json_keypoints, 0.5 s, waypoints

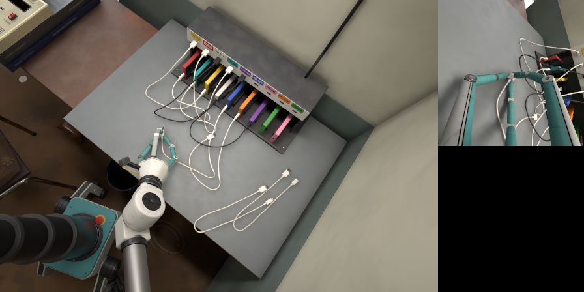R 418 -254 16, 79 27 -56, 54 -73 41, 16, tips 0 -15 199, 13 7 199, -12 7 199. Base. Camera 180 -464 841, 32 3 -95, 33 -94 8
{"arm": {"points": [323.5, -286.5, 82.8, 407.9, -241.1, 8.4, 427.6, -267.7, 23.3], "thumb": [0.0, -14.7, 198.9], "index": [12.8, 7.3, 199.1], "middle": [-12.3, 7.1, 199.1]}, "base": [0.0, 0.0, 0.000]}

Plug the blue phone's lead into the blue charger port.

{"arm": {"points": [325.5, -296.4, 82.9, 407.4, -246.0, 9.1, 427.6, -269.9, 23.2], "thumb": [0.0, -14.3, 198.7], "index": [10.8, 6.3, 199.1], "middle": [-11.3, 6.1, 199.1]}, "base": [0.0, 0.1, 0.000]}
